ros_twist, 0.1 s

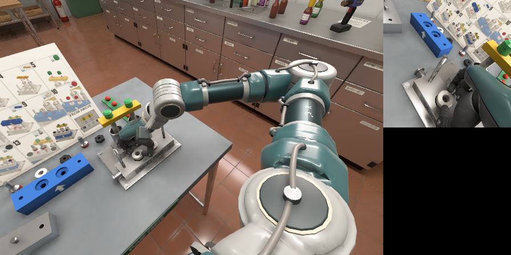R 421 -160 898, -11 15 -98, 87 49 -3, 15, tips 17 25 107, 17 66 108, 6 45 63, -10 42 56, -22 42 51. Base. Head -47 49. Camera 106 -62 1348, 45 -48 -75, -73 -69 0

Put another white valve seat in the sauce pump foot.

twist: {linear: {x: 0.003, y: -0.002, z: -0.012}, angular: {x: 0.00, y: 0.00, z: 0.00}}
gripper: {position: 0.001}
thumb: {thumb_x: 0.000, thumb_y: 0.000, thumb_z: 0.000}
index: {index_x: 0.000, index_y: 0.000, index_z: 0.000}
middle: {middle_x: 0.000, middle_y: 0.000, middle_z: 0.000}
ring: {ring_x: 0.000, ring_y: 0.000, ring_z: 0.000}
little: {little_x: 0.000, little_y: 0.000, little_z: 0.000}
cmd_vel: {linear: {x: 0.000, y: 0.000}, angular: {z: 0.00}}
head: {pan: 0.00, tilt: 0.00}
